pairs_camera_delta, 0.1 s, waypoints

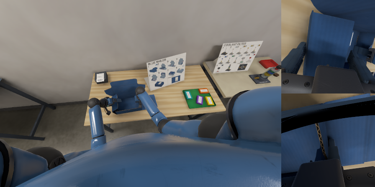R -3 92 923, 0 50 87, 98 -16 9, 6. L -222 82 835, 41 7 91, 85 -39 -36, 94. Base. Head -10 60. Camera 861, 0 -50 -87

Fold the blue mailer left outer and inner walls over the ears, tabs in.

R: position x=+0 y=+5 z=+7 rotation rx=+0.1 ry=+0.0 rz=+0.0 grip=-6 | L: position x=-7 y=-5 z=-6 rotation rx=+0.0 ry=+12.7 rz=-5.0 | base forward=+0 left=+0 turn_left=+0.0 | head pan=+0.1 tilt=+0.0
